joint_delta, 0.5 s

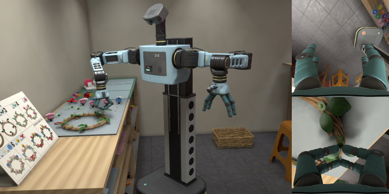R joints 89 61 -105 124 -99 71 80, 386 -187 64, 3 10 -99, -96 28 0, 4, tips 19 -10 109, 19 11 109, -19 6 108, -19 -6 108. L joints 96 134 -91 130 -91 95 -93, 203 501 159, 0 0 -100, 0 -100 0, 112, tips 19 66 131, 19 -66 131, -19 -66 131, -19 66 131. Torso joints 681. Base. Camera 1160 1072 513, -65 -72 -25, -74 68 -5

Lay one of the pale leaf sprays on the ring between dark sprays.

R475490488485472476510496t500505497i500492495m500495496r500504497 B500500500
